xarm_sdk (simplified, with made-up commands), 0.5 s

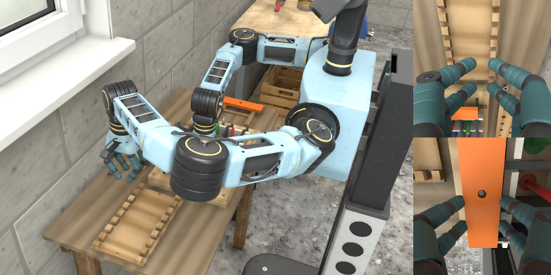R 354 100 55, 1 1 -100, 0 -100 -1, 38, tips 19 -27 130, 19 28 131, -19 28 131, -19 -27 130. L 483 290 139, 0 -1 -100, 100 0 0, 13, tips 19 15 131, 19 -15 131, -19 -15 131, -19 14 131. Base. Camera 38 969 836, 27 -76 -59, -93 -36 4
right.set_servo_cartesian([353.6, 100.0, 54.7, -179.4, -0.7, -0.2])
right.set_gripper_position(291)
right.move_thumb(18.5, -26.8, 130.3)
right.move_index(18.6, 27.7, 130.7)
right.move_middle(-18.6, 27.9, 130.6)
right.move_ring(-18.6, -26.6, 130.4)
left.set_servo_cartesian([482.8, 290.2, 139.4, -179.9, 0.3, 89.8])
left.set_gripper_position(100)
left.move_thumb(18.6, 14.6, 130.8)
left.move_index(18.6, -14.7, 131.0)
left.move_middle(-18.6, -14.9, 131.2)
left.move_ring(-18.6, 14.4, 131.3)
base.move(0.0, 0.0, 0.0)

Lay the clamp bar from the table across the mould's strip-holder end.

right.set_servo_cartesian([353.5, 100.6, 44.1, -181.4, -0.9, -0.2])
right.set_gripper_position(177)
right.move_thumb(18.5, -13.5, 127.1)
right.move_index(18.6, 5.5, 124.0)
right.move_middle(-18.6, 5.8, 123.9)
right.move_ring(-18.6, -5.6, 123.8)
left.set_servo_cartesian([482.7, 290.3, 139.4, -179.9, 0.3, 89.8])
left.set_gripper_position(97)
left.move_thumb(18.6, 14.7, 130.8)
left.move_index(18.6, -14.8, 130.9)
left.move_middle(-18.6, -15.6, 131.2)
left.move_ring(-18.6, 14.6, 131.2)
